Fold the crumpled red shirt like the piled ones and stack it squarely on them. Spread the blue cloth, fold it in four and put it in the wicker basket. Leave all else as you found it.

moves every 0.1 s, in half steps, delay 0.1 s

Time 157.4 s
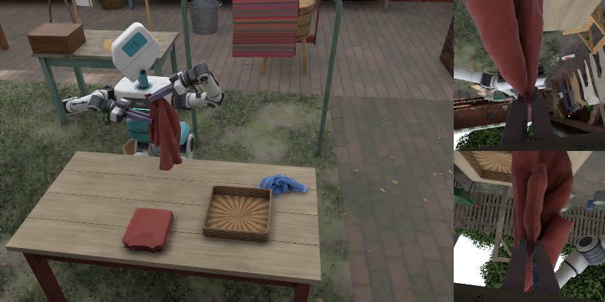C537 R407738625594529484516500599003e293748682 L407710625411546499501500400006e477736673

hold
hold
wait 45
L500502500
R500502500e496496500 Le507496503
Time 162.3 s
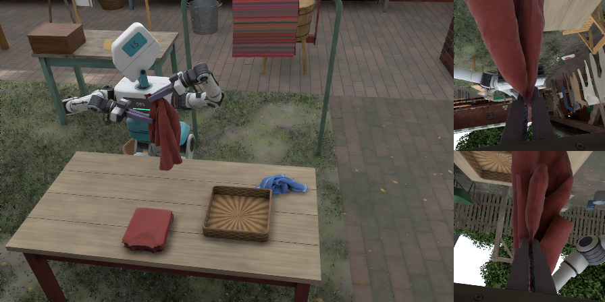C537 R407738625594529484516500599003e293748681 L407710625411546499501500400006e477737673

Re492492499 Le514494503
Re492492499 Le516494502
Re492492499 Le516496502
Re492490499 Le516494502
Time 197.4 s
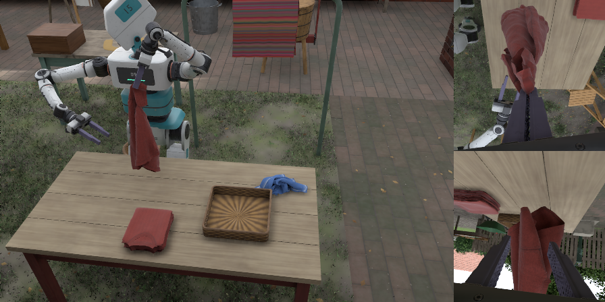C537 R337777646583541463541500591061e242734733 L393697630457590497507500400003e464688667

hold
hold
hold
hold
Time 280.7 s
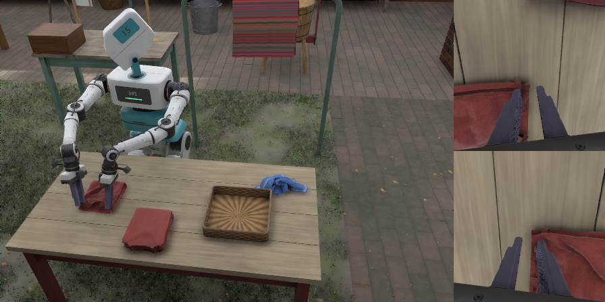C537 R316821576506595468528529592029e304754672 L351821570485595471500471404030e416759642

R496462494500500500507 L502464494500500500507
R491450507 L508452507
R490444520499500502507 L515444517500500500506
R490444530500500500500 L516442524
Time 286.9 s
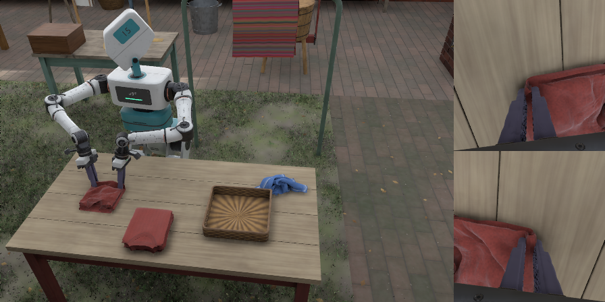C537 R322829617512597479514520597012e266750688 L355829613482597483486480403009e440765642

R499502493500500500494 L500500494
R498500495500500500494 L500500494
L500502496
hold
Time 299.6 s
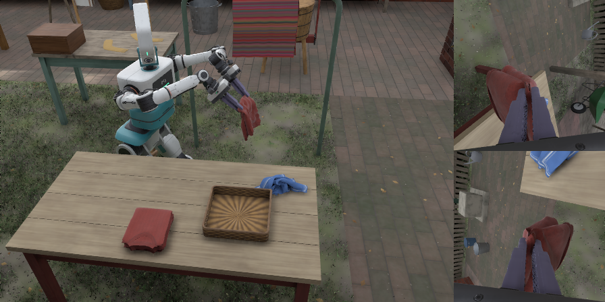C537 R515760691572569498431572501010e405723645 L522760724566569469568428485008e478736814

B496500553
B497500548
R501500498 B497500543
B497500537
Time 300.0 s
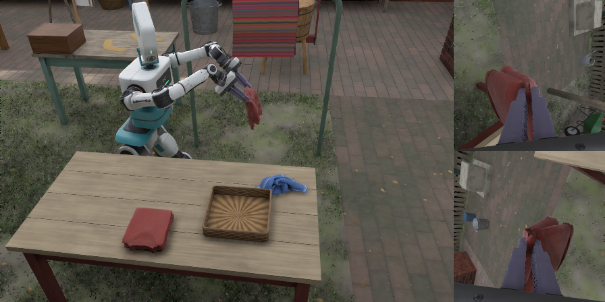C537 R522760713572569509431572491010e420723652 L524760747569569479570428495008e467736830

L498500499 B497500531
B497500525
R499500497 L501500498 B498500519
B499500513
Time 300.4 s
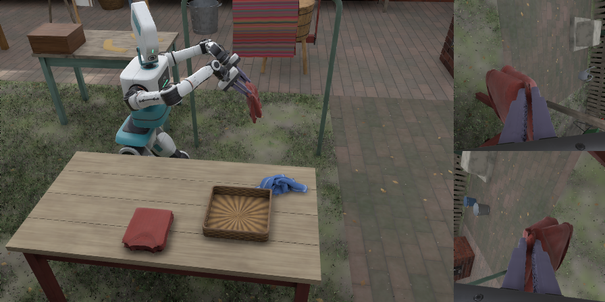C537 R523760723571569513432572487010e428723657 L524760758571569484570428499008e460736838

L501500498 B500500507
R501500498 B504500502
B515500500
B529500500
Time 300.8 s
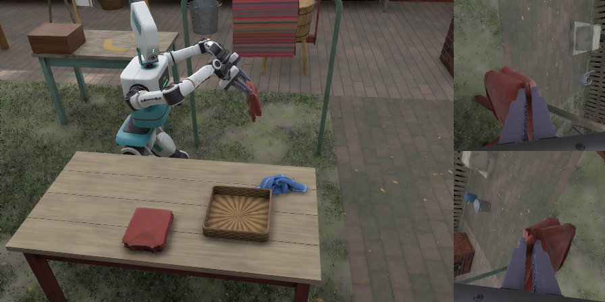C537 R527759724571569514433573486010e431723657 L527759759571569485570428500008e461736839

L504504500 B543500500
B552500499
B556499499
B553500500
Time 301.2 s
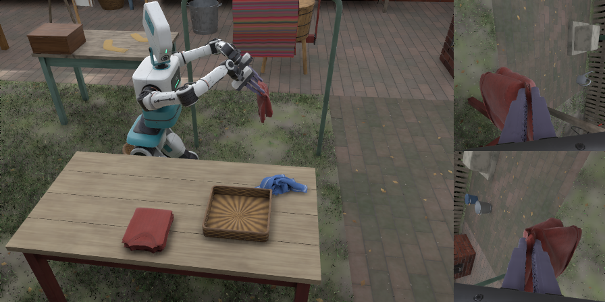C537 R551760721571569514432572486010e452723654 L551760755571569485570428500008e483736836

B546500500
B535500500
B520500500
B506500499
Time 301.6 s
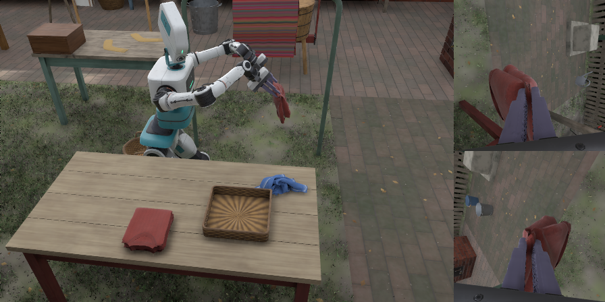C537 R564760719571569514432572486010e468723652 L564760754570569485570429500008e499736834

B500500495
B500500488
B503500481
B505500475
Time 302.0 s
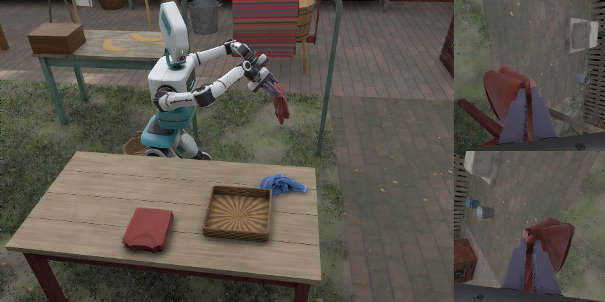C537 R563760714571569512432572488010e465723650 L564760748570569482570428498008e502736830

R499500497 L501500498500502500500 B506500468
B507500462
L499500497 B509500456
B510499450
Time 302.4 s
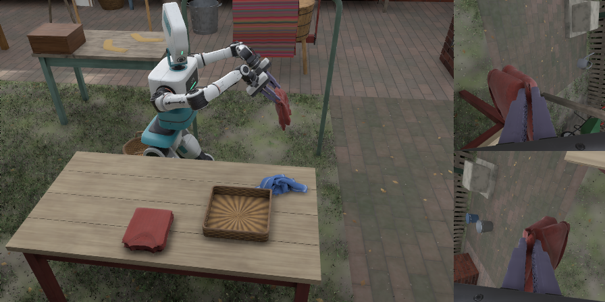C537 R560760695572569504431572496010e456723643 L565760730567569474569428489008e513736818

B510499445
R499500497 B510499440
B511500435
B512500431
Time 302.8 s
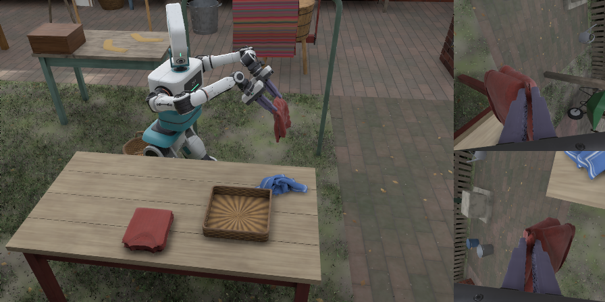C537 R550760667572569490432572508010e439723634 L562760700561569462566429477008e527736796

L501500498 B513499428
R498500499500502500500 B514499425
B514499422
B514499420
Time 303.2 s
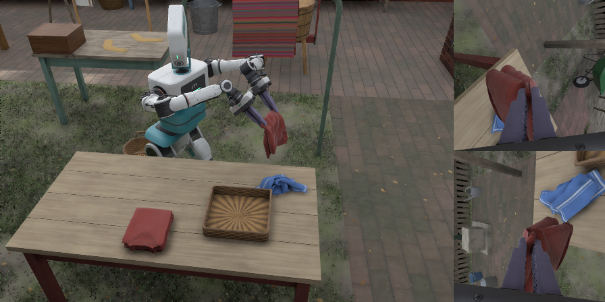C537 R532760634567569474435572524010e416723628 L551760663551569449559429462008e539736766

B514499418
L498498499 B515499417
B515498417
B515498418
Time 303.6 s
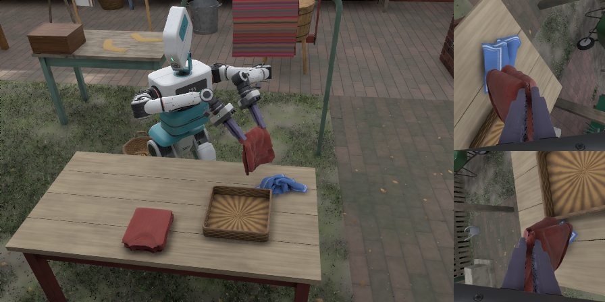C537 R504760604559569457444572540009e389723628 L529760628536569438547429448008e543736729

B514499419
B514499420
R500498500 B514499422
B513499424
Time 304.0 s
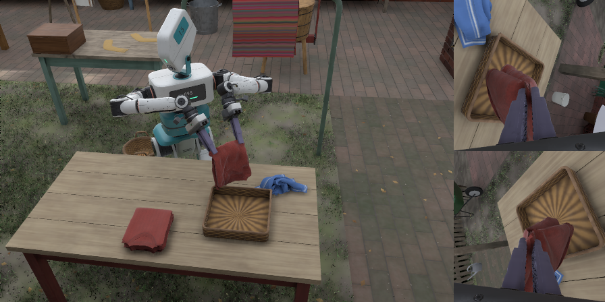C537 R465760581545569443457572554009e365723634 L496760596518569430531429437008e539736695

B513499427
B512499431
L502500501 B511500435
B511500439
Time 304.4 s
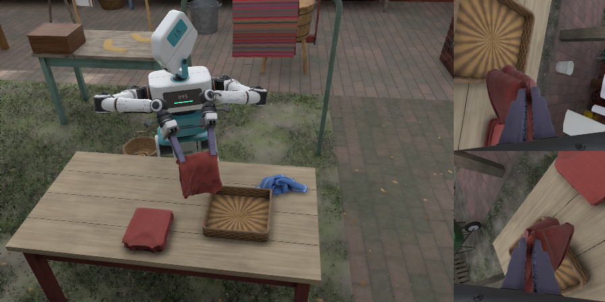C537 R436760572533569436467572561009e345723644 L469760581505569428519429433008e528736666

R502500501 B510500444
B509499449
B508499455
B507500461
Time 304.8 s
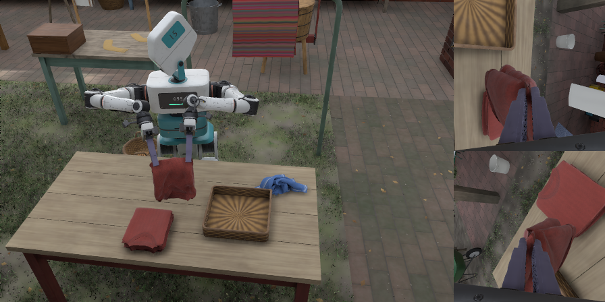C537 R411760568523569431478572565009e332723654 L445760572493569428508429431008e516736647

R502500501 L502500501 B506500467
B505500474
L502500501 B503500481
B502500487
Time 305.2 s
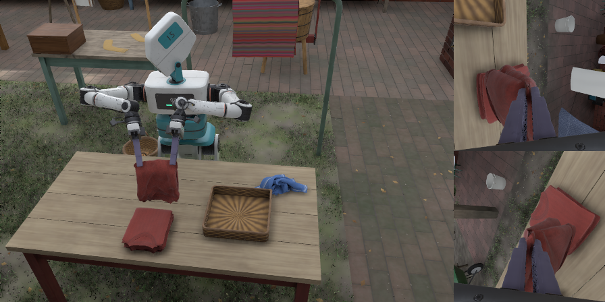C537 R397760568517569430483572567009e326723660 L432760569487569429502429430008e509736637

R503498499 L504498501 B501500494
hold
R502500501
L500500500
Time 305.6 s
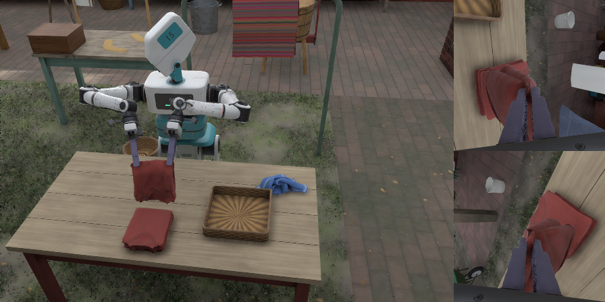C537 R396760568516569429484572567009e326723661 L431760569486569429502428430008e509736636

hold
hold
hold
hold
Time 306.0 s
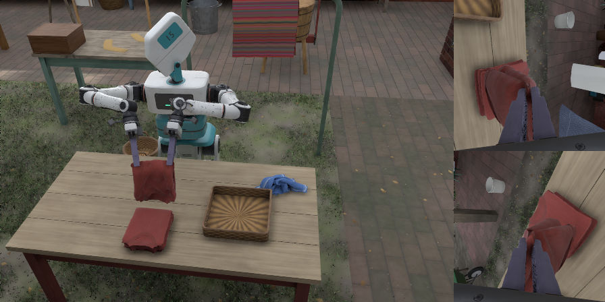C537 R396760568516569429484572567009e326723661 L430760569486569429502428430008e509736636

hold
hold
hold
hold
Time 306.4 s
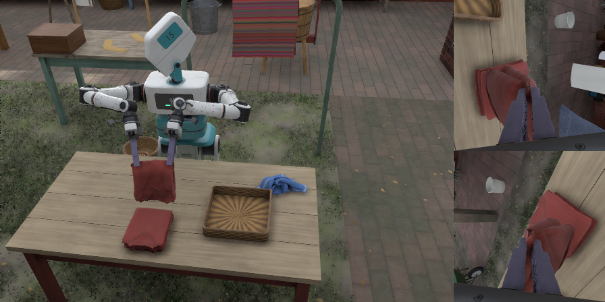C537 R396760568516569429484572567009e326723661 L430760569486569429502428430008e509736636

hold
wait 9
R499500497 L500500496
R494502483498504499500 L494502478498504499500
R487504467496508500500 L487504456494508500500
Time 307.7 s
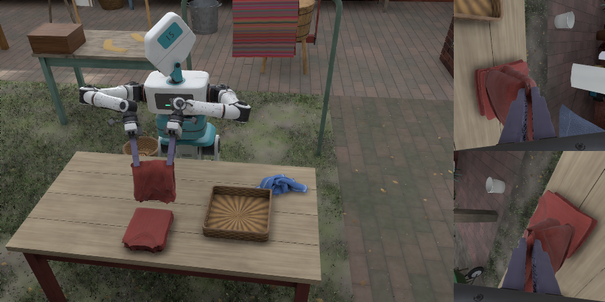C537 R395760567515569429485573567009e326723660 L430760567485569429501428431008e508737636

R484506459494508500500 L485506447493508501500
R483506457492510499500 L483506446493508501500
R485506457492510499500 L482506448492510499500
R487506458491510501500 L485508447492510499500
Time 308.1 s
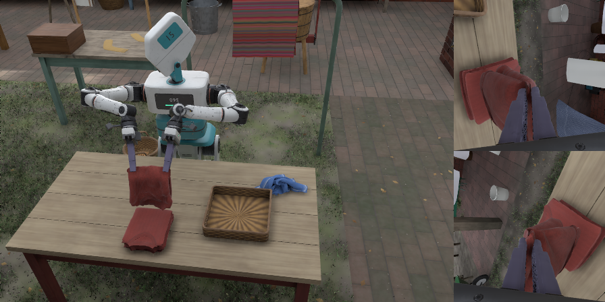C537 R392761559511565425489576565009e329725658 L427761557481565427497425434008e505740635

R487508458493510501500 L487508447493510501500
R487508456494510500500 L488508450491510501500
R489508457492508499500 L489508452491508501500
R489508457491506501500 L491508453491506501500
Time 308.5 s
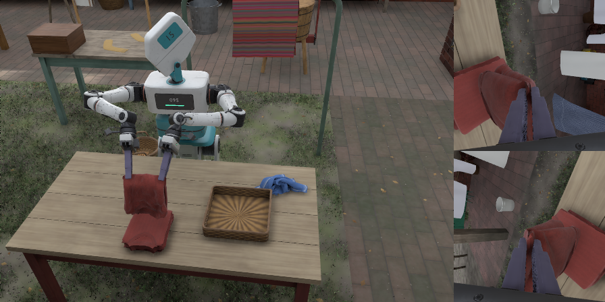C537 R389763549505562421493579561009e333728655 L424763545476561425492422438008e501743633

R492510456491504501500e520508487 L491510451493504501500
R491510451493502501500 L492512449493502501500
R492512449494500500500 L493512448491500501500
R492514449492500499500 L492512449491500501500
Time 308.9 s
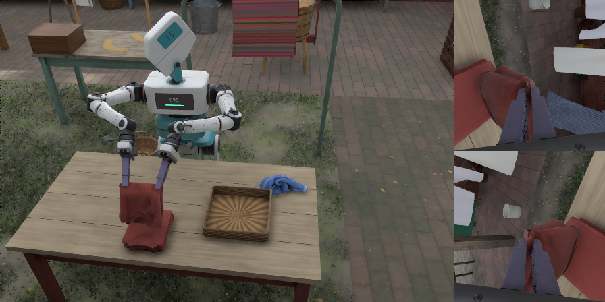C537 R387766537503557418493582557009e338731651 L421766533473557422492418443008e495745632

R494512450491500501500 L493514452493500501500
R494514455491500501500 L496514455493500501500
R494516461491502501500 L496514462493500501500
R496516468493502501500 L495516470493500501500
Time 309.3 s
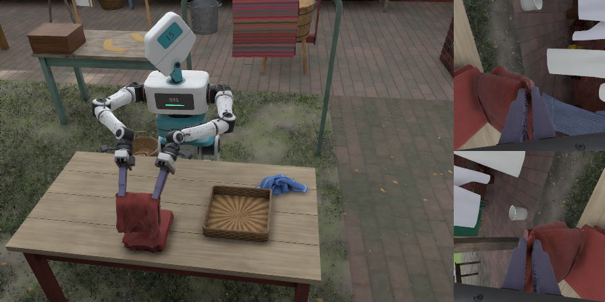C537 R386769527503552415493585552009e344736648 L420769523473553419492415447008e489748631

R499516480494500500500 L499518482493500501500
R500518494496500500500 L500520494494500500500
R499522504 L500520504e513506501
R500524511498500499500 L500524511
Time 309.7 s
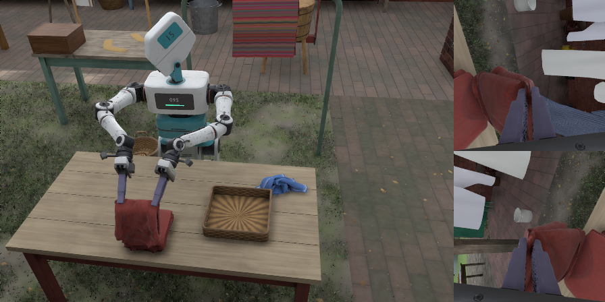C537 R386773525502550413492587549009e345739647 L420774521473549418492413451008e489751631

R501526513 L503524514
R502526516e485500505 L504528517
R503528520 L503528520
R503528525503500499500 L504528523502500501500
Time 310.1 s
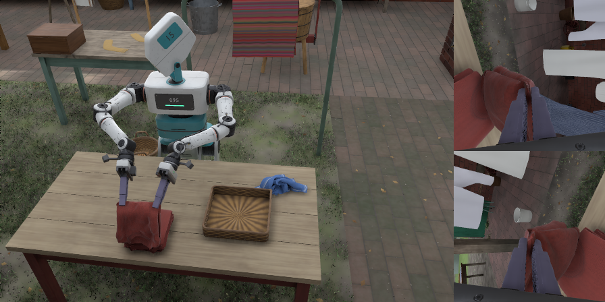C537 R386779529502549413493587549009e341740648 L420779525473549417492413451008e493754632

R501530529504500500500 L502528527504500500500
R503528531 L504528532
R504530534503500499500 L503530536503500499500
R504530534504500500500 L506532535504500500500
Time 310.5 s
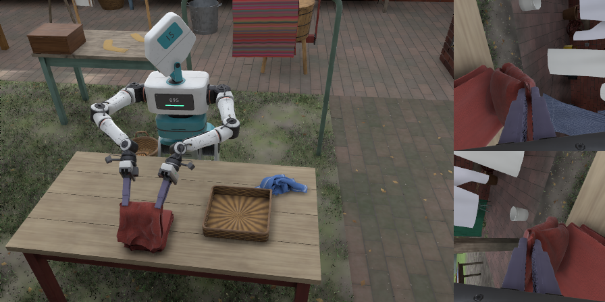C537 R387786535503551414493586551009e336742650 L421786531473551418492414449008e499757632

R504530534504500500500 L504530534
R504530534 L504530534503500499500
R504532534503500499500 L504532534504500500500
R503534531504500500500 L503532531
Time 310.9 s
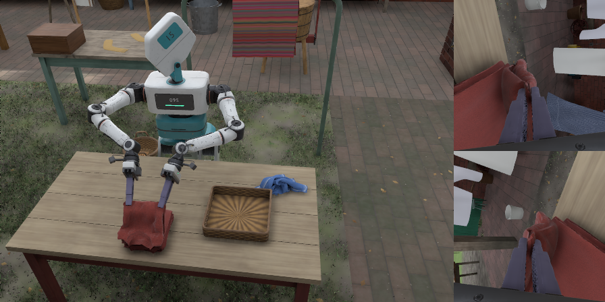C537 R388793543503553415493585553009e332744651 L422793539473553420492416447008e503760634

R504534532504500500500e485526505 L503536531503500499500
R504534532e483540506 L504536532503500499500
R503534529503500499500e485542505 L504534532504500500500
R503534529503500499500 L503534529504500500500
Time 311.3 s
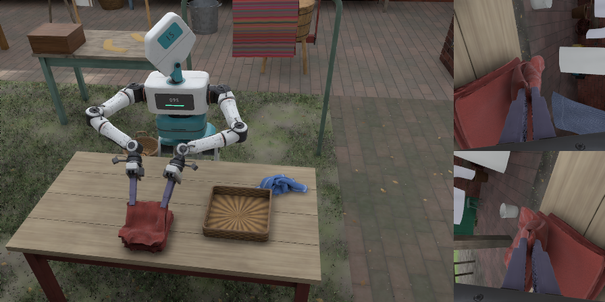C537 R389799549503555417493583555009e329751653 L423799545473555421492417445008e507764635

R504534527503500499500 L502534527504500500500
R505532526504502500500e491528507 L503532525
R502530522504502500500e493534506 L504528523503500499500
R503526520503500499500 L503526520505500498500
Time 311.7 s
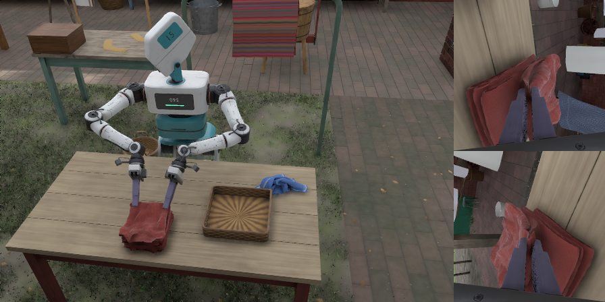C537 R389807556503558418494582557009e327757654 L424807552473557422492418443008e509767637

R501524518503500499500 L501526518
R501522518504500500500 L501522518503500499500
R502524516504500500500 L501522518504500500500
R503522514504500500500 L501520513504500500500e504500501
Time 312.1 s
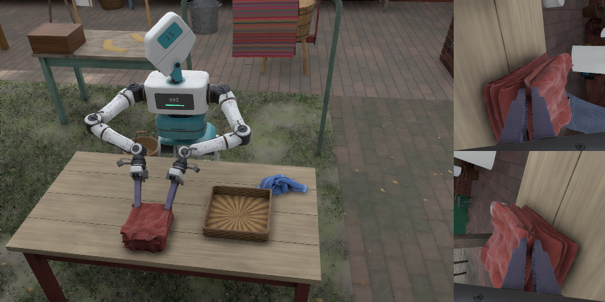C537 R390812559503559420494580559009e326760655 L424812555474559424491420441008e510769637

R501518513 L502520512504500500500
R500516511503500499500e496516505 L502516512
R500512506
R499504502503500499500 L500504500
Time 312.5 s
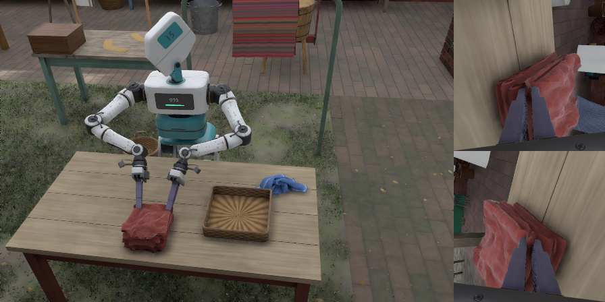C537 R390816562503561421494579561009e325763655 L424816558474561425491421439008e511770638

R500500500
hold
hold
hold
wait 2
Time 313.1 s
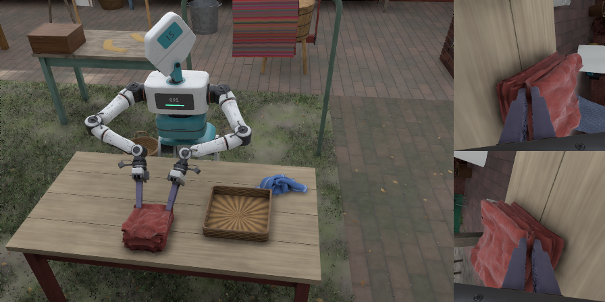C537 R390816562504562421494579561009e325763655 L424816558474561425491421439008e511770638

hold
R501496498500500500517 L501496498501500498518
R501492496 L500492496500500500519
R499490502 L501490503
R498490510500500500519 L504490510500500500520
R500488517 L506488517
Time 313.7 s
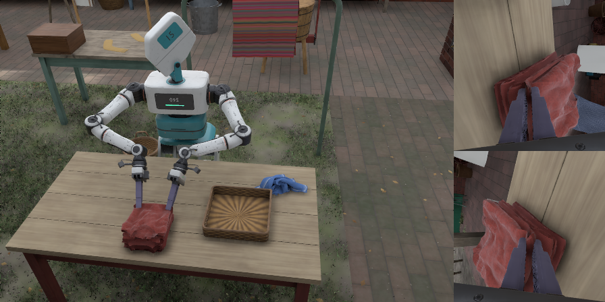C537 R390814562504562421494579561028e325762656 L425814558474561425491421439024e511769638

R501488520 L505488519500502500505
R499486523 L508486523
R497484529 L509484527502500501500
R496480531503502499500 L508480529504500500500
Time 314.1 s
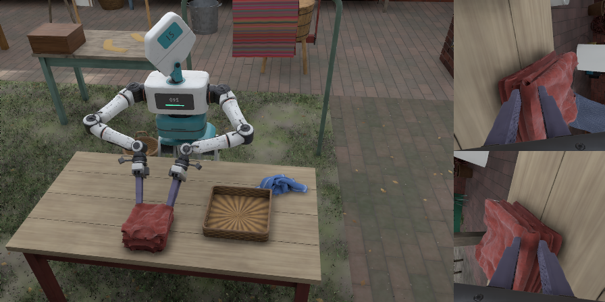C537 R390811567504562421494579561028e322761657 L426811562474561425491421439029e515768639

R497476529505502498500 L509476527505500498500
R497468529512500498500e490470504 L510468523512500498500
R495460528516500498500e490462504 L511460522516500498500
R494454526518500499500e493458501 L512454520519500497500
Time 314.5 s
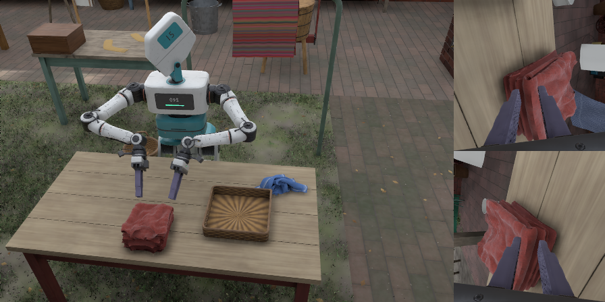C537 R389805573504566425495575566028e319755659 L428805568474566430490426434029e517763639

R494452521520500499500 L511452515519500497500
R491452512519500497500 L510452506519500497500
R490452504519500497500 L510452502519500497500
R487454499517502496500 L510452497516500498500
